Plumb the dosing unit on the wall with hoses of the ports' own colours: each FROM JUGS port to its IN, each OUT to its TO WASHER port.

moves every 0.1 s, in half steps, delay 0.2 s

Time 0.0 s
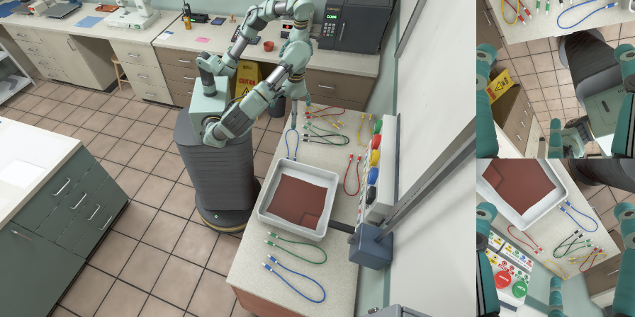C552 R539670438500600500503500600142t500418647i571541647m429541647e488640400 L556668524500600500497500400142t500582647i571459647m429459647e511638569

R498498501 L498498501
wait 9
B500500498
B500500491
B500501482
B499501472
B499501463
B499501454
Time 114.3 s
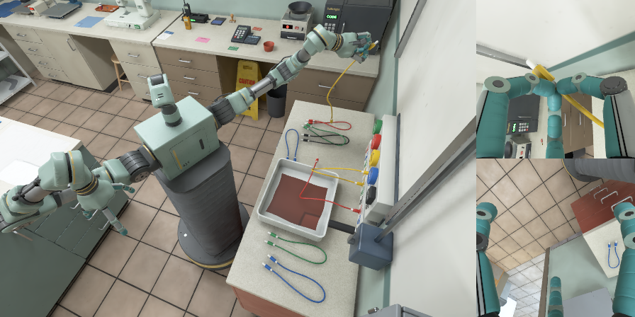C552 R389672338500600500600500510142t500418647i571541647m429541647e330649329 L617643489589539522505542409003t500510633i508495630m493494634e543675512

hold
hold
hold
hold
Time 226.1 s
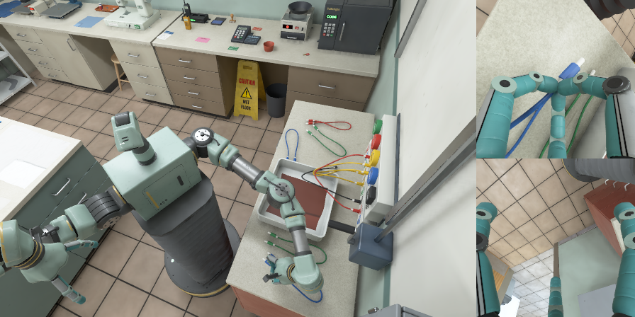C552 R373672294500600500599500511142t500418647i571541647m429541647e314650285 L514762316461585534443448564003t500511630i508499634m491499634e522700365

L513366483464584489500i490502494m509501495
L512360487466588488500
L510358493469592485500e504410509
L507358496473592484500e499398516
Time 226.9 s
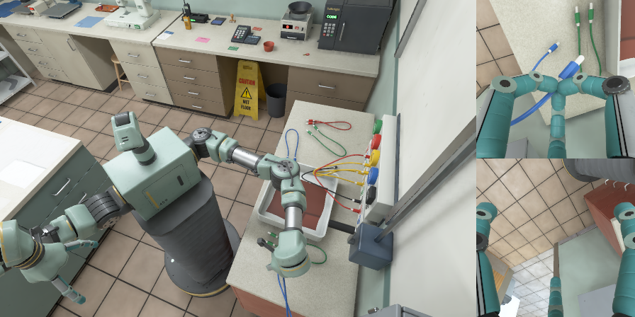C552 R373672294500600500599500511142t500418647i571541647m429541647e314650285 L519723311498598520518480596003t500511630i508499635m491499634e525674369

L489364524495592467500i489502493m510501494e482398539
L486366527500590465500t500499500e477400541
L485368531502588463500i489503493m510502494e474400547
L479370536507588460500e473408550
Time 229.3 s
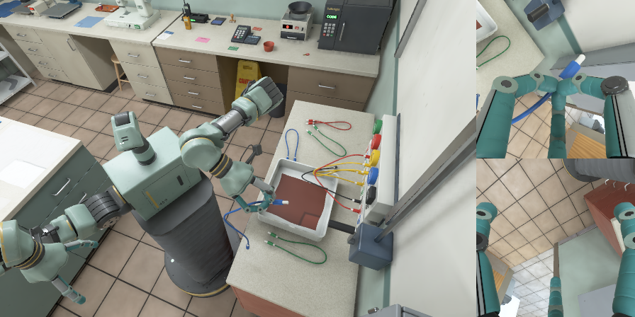C552 R373672294500600500599500511142t500418647i571541647m429541647e314650285 L508650329571564470558423473001t500510631i508500635m492500634e509620403

Li484506488
Lt500497498i487504491m512503492
L501498504t500499499i489502493m510501494
hold
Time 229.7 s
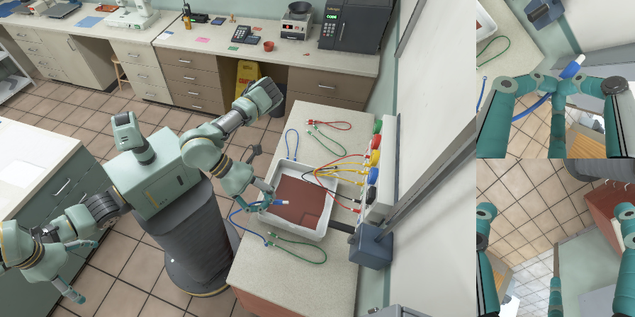C552 R373672294500600500599500511142t500418647i571541647m429541647e314650285 L508650329571564470558423473001t500510631i508500635m492500634e509621403

hold
hold
hold
hold
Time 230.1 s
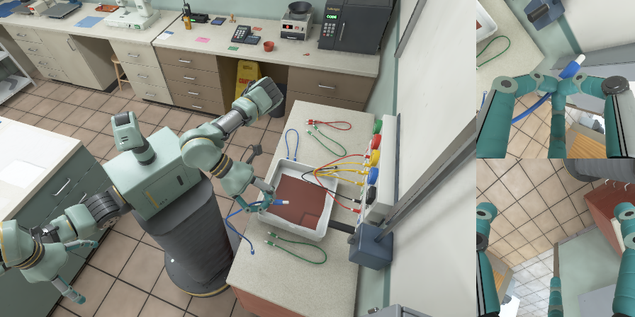C552 R373672294500600500599500511142t500418647i571541647m429541647e314650285 L508650329571564470558423473002t500510631i508499635m491500635e509621403

hold
hold
hold
hold
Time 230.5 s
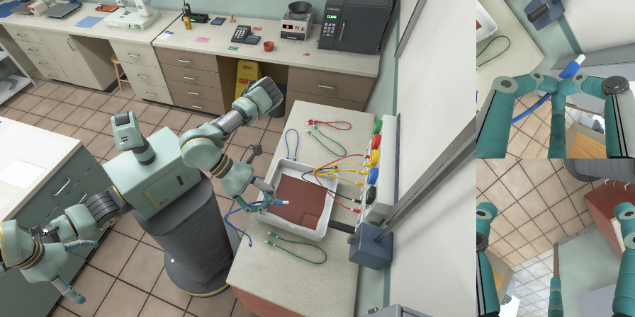C552 R373672294500600500599500511142t500418647i571541647m429541647e314650285 L508650329571564470558423473002t500510631i508499635m491500635e509621403

hold
hold
hold
hold
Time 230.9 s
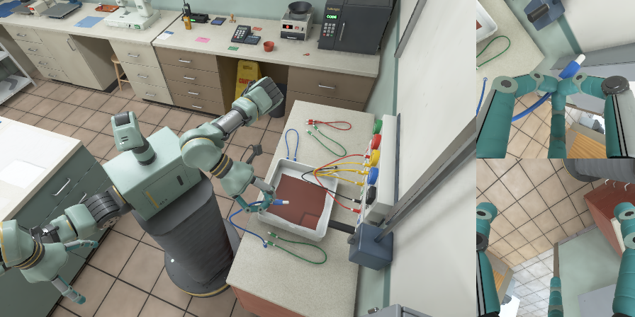C552 R373672294500600500599500511142t500418647i571541647m429541647e314650285 L508650329571564470558423473002t500510631i508499635m491500635e509621403

hold
hold
hold
hold
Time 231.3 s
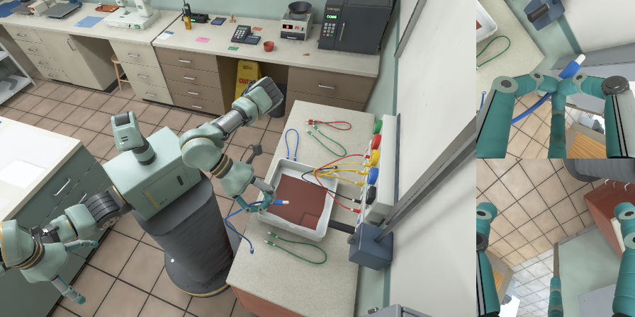C552 R373672294500600500599500511142t500418647i571541647m429541647e314650285 L508650329571564470558423473002t500510631i508499635m491500635e509621403

hold
hold
hold
hold
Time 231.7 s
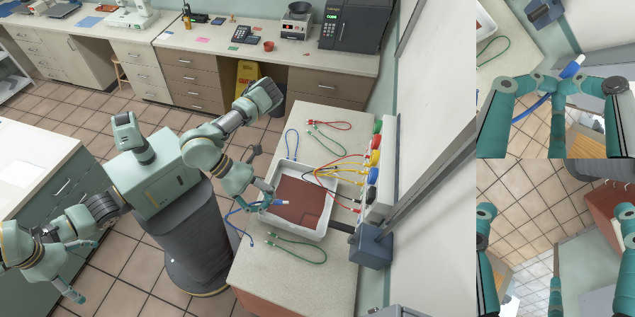C552 R373672294500600500599500511142t500418647i571541647m429541647e314650285 L508650329571564470558423473002t500510631i508499635m491500635e509621403

hold
hold
hold
hold
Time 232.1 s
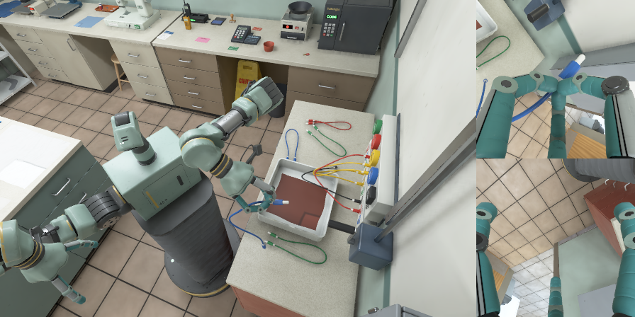C552 R373672294500600500599500511142t500418647i571541647m429541647e314650285 L508650329571564470558423473002t500510631i508499635m491500635e509621403

hold
hold
hold
hold
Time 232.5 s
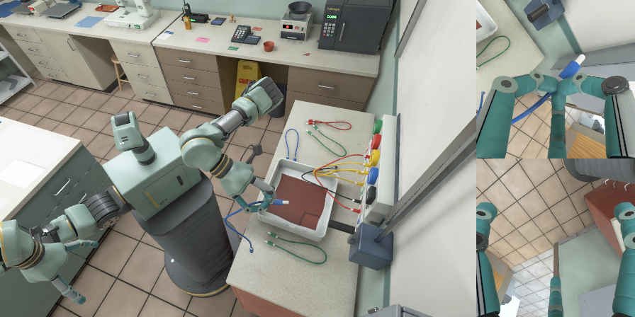C552 R373672294500600500599500511142t500418647i571541647m429541647e314650285 L508650329571564470558423473002t500510631i508499635m491500635e509621403

hold
hold
hold
hold
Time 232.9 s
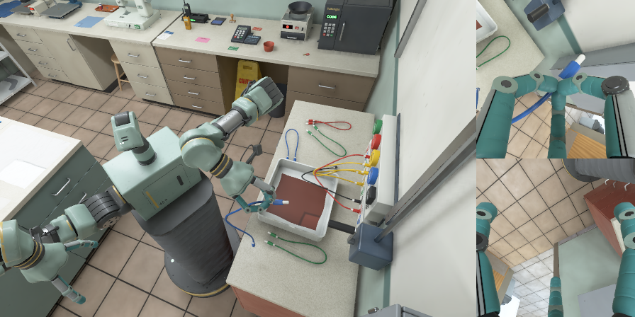C552 R373672294500600500599500511142t500418647i571541647m429541647e314650285 L508650329571564470558423473002t500510631i508499635m491500635e509621403

hold
hold
hold
hold
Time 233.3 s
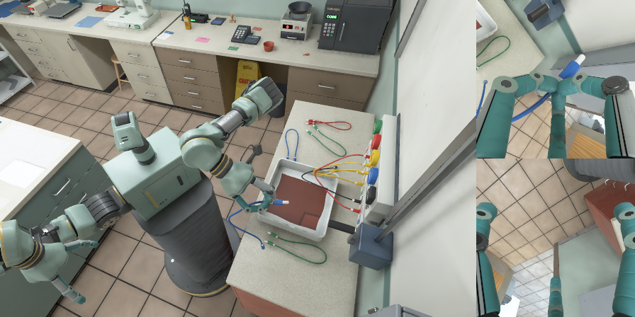C552 R373672294500600500599500511142t500418647i571541647m429541647e314650285 L508650329571564470558423473002t500510631i508499635m491500635e509621403

hold
hold
hold
hold
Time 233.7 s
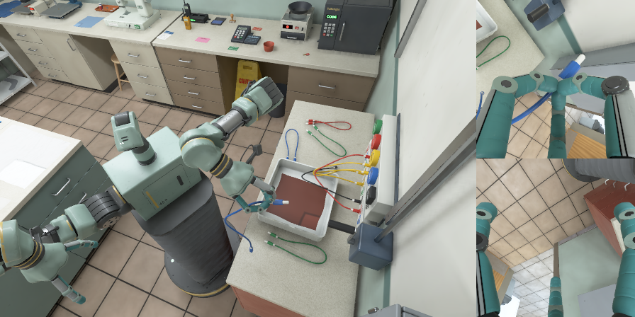C552 R373672294500600500599500511142t500418647i571541647m429541647e314650285 L508650329571564470558423473002t500510631i508499635m491500635e509621403

hold
hold
hold
hold
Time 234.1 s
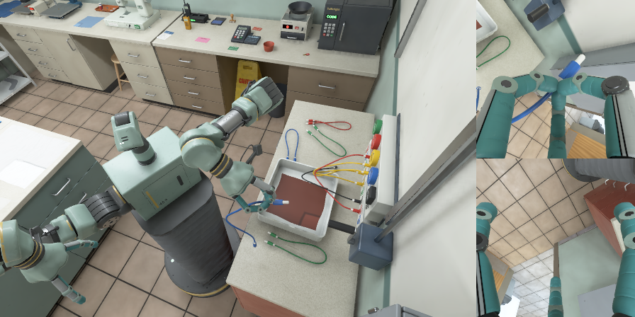C552 R373672294500600500599500511142t500418647i571541647m429541647e314650285 L508650329571564470558423473002t500510631i508499635m491500635e509621403

hold
hold
hold
hold
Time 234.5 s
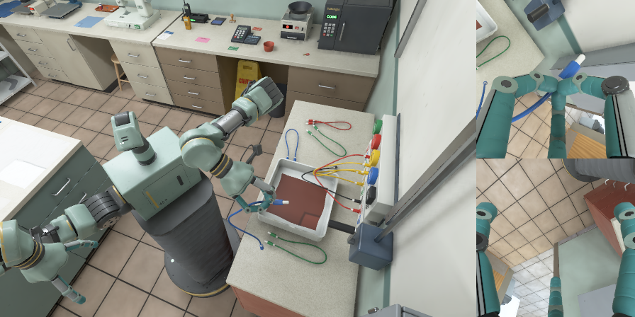C552 R373672294500600500599500511142t500418647i571541647m429541647e314650285 L508650329571564470558423473002t500510631i508499635m491500635e509621403

hold
hold
hold
hold
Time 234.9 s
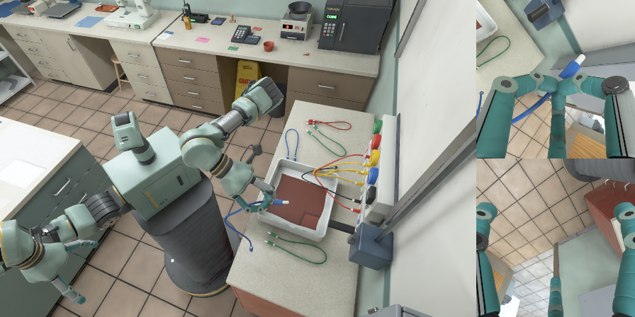C552 R373672294500600500599500511142t500418647i571541647m429541647e314650285 L508650329571564470558423473002t500510631i508499635m491500635e509621403

hold
hold
hold
hold
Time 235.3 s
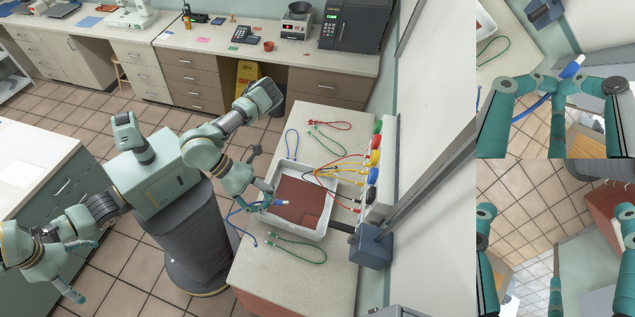C552 R373672294500600500599500511142t500418647i571541647m429541647e314650285 L508650329571564470558423473002t500510631i508499635m491500635e509621403

hold
hold
hold
hold
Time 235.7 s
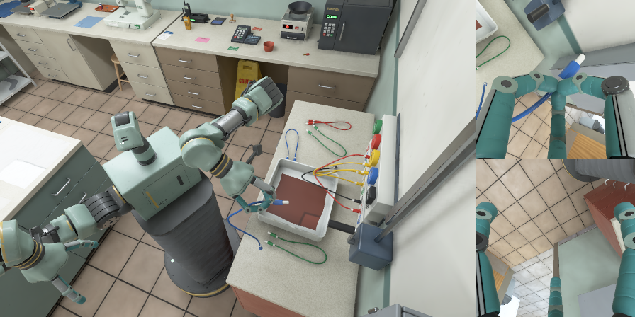C552 R373672294500600500599500511142t500418647i571541647m429541647e314650285 L508650329571564470558423473002t500510631i508499635m491500635e509621403

hold
hold
hold
hold
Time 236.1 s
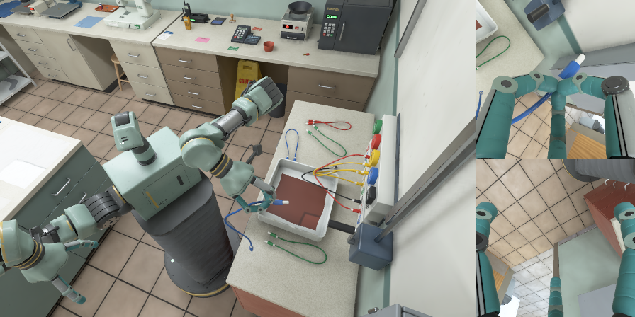C552 R373672294500600500599500511142t500418647i571541647m429541647e314650285 L508650329571564470558423473002t500510631i508499635m491500635e509621403

hold
hold
hold
hold
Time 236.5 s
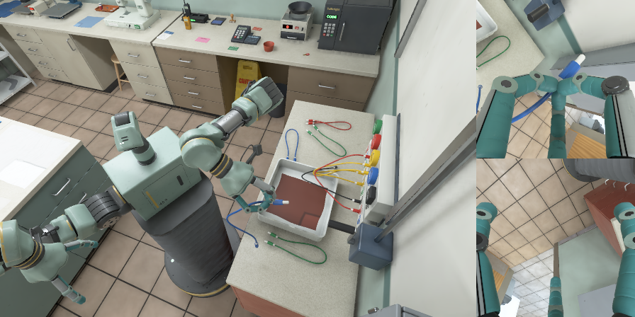C552 R373672294500600500599500511142t500418647i571541647m429541647e314650285 L508650329571564470558423473002t500510631i508499635m491500635e509621403

hold
hold
hold
hold
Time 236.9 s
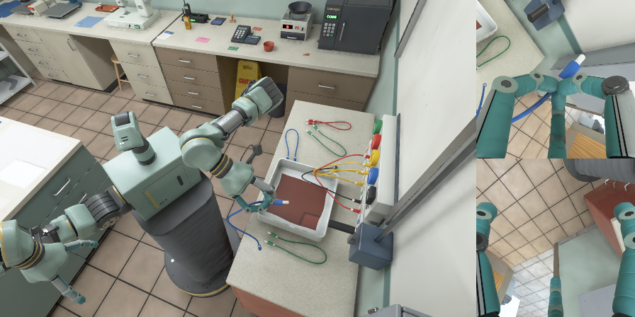C552 R373672294500600500599500511142t500418647i571541647m429541647e314650285 L508650329571564470558423473002t500510631i508499635m491500635e509621403

hold
hold
hold
hold
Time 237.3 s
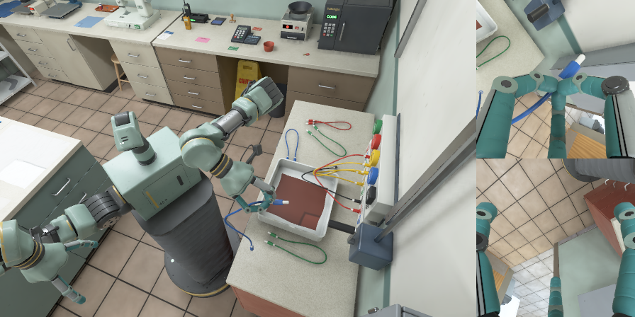C552 R373672294500600500599500511142t500418647i571541647m429541647e314650285 L508650329571564470558423473002t500510631i508499635m491500635e509621403

hold
hold
hold
hold
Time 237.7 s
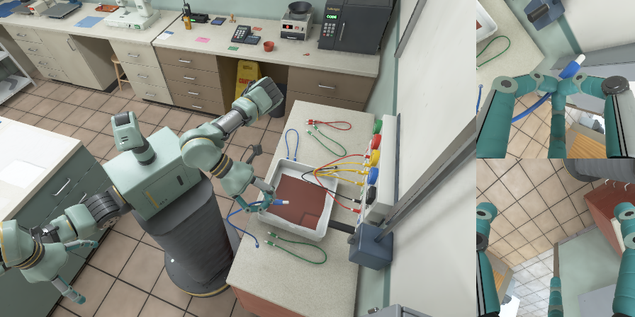C552 R373672294500600500599500511142t500418647i571541647m429541647e314650285 L508650329571564470558423473002t500510631i508499635m491500635e509621403

hold
hold
hold
hold
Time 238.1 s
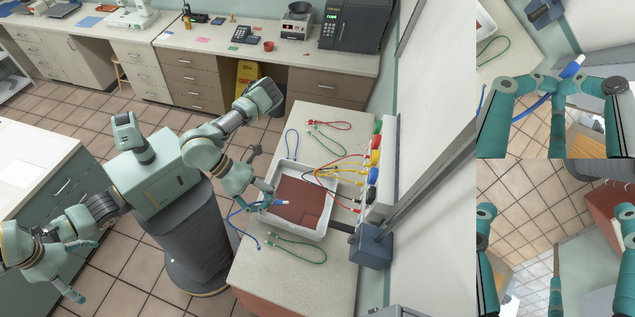C552 R373672294500600500599500511142t500418647i571541647m429541647e314650285 L508650329571564470558423473002t500510631i508499635m491500635e509621403

hold
hold
hold
hold
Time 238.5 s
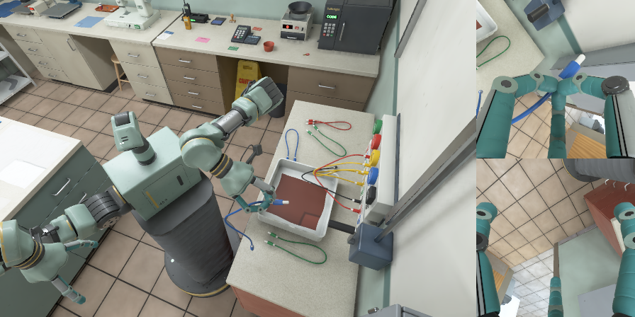C552 R373672294500600500599500511142t500418647i571541647m429541647e314650285 L508650329571564470558423473002t500510631i508499635m491500635e509621403

hold
hold
hold
hold
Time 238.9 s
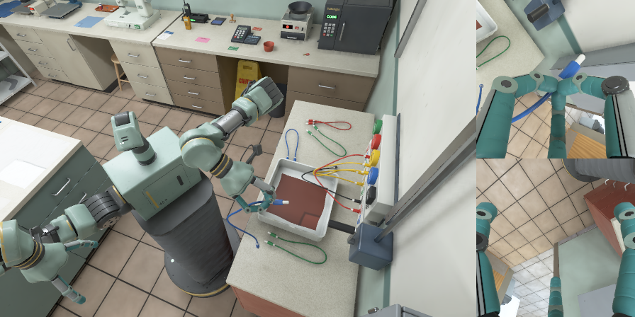C552 R373672294500600500599500511142t500418647i571541647m429541647e314650285 L508650329571564470558423473002t500510631i508499635m491500635e509621403

hold
hold
hold
hold
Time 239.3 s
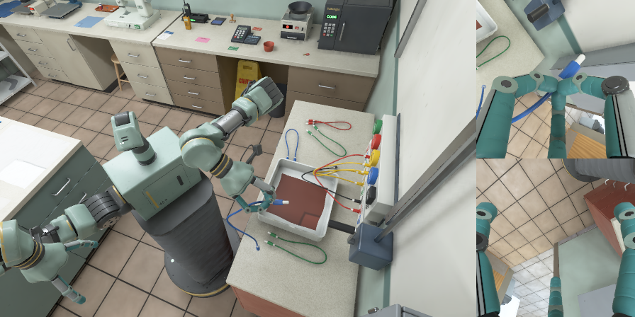C552 R373672294500600500599500511142t500418647i571541647m429541647e314650285 L508650329571564470558423473002t500510631i508499635m491500635e509621403

hold
hold
hold
hold
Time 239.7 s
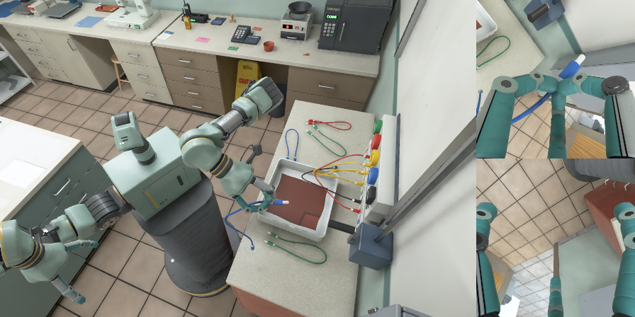C552 R373672294500600500599500511142t500418647i571541647m429541647e314650285 L508650329571564470558423473002t500510631i508499635m491500635e509621403

L503506497499504498500
L505516489495508494500
L509534476493516488500
L515552465491524483500
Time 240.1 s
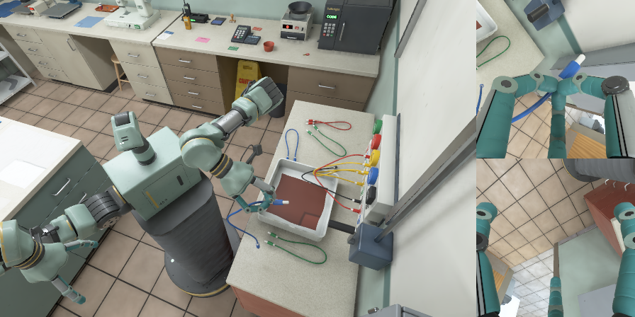C552 R373672294500600500599500511142t500418647i571541647m429541647e314650285 L508650329571564470558423473002t500510631i508499635m491500635e509621402

L521574458489532480500
L525592457489536480500
L527608471491536487500
L526620489495534494500e585646494
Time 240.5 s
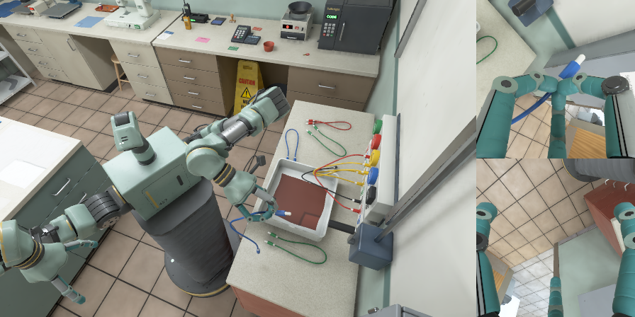C552 R373672294500600500599500511142t500418647i571541647m429541647e314650285 L510657323572557459548418470002t500510631i508499635m491500635e516629399

L525626520505528506500e579640521
L526630547516522517500e568628545
L526628574525514528500e555608568
L527628591533508537500e546598584
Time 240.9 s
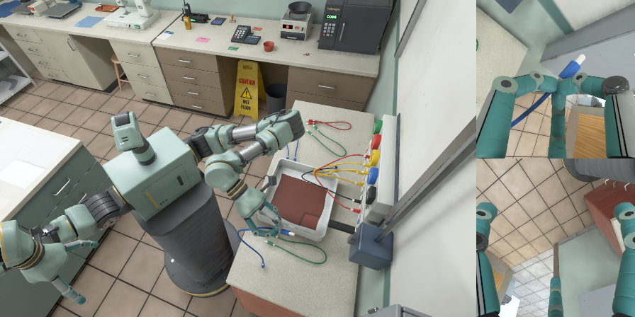C552 R373672293500600500599500511142t500418647i571541647m429541647e314650285 L515676319565552445538415464002t500510631i508499635m491500635e530650397

L536624598533504537500
L549620598530500534500
L567614592522496525500
L582608589513492518500
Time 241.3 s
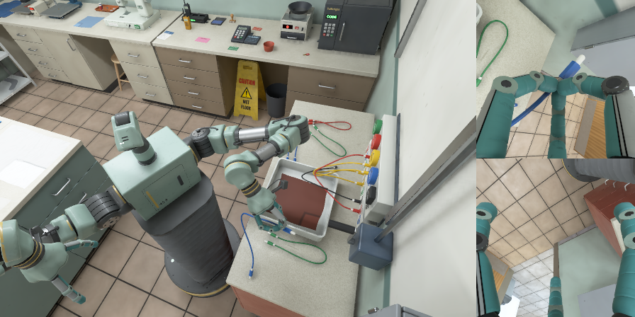C552 R373672294500600500599500511142t500418647i571541647m429541647e314650285 L519697332551570450549429449002t500510631i508499635m491500635e538666410

L601600582506488508500
L615594577501484502500
L624590574497480497500
L631588572497478495500
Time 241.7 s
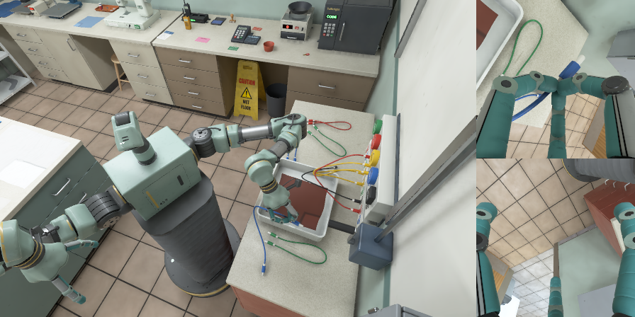C552 R373672294500600500599500511142t500418647i571541647m429541647e314650285 L531716346543580459558440445002t500510631i508499635m491500635e540682429

L634586568497478495500
L635586567501478498500t500497499i488503492m511502493
L634586556501476502500t500497498i487504491m513503492
L632586547503476505500t500496498i486504490m514503491
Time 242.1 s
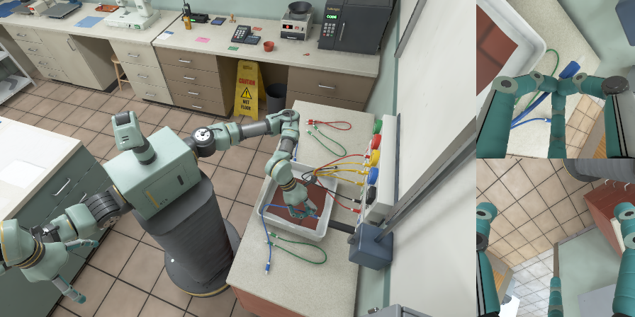C552 R373672294500600500599500511142t500418647i571541647m429541647e314650285 L551730357549579463563439452002t500510631i508499635m491500635e537693447

L625582530503478505500t500495497i485505489m515504490
L615576519503480505500i483506488m516504489
L597564503501484502500t500494496i483506487m516505488
L580552496501486502500
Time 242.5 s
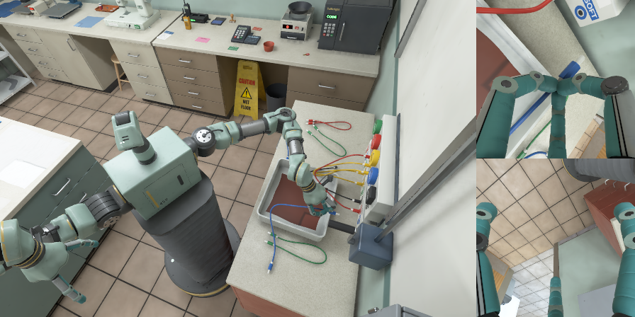C552 R373672294500600500599500511142t500418647i571541647m429541647e314650285 L573745365551581471570441460002t500510631i508499635m492500634e535697453

L557536490500490500500
L540522491500492500500
L521510494t500497498i486504490m513503491
Lt500499499i489503493m510501494
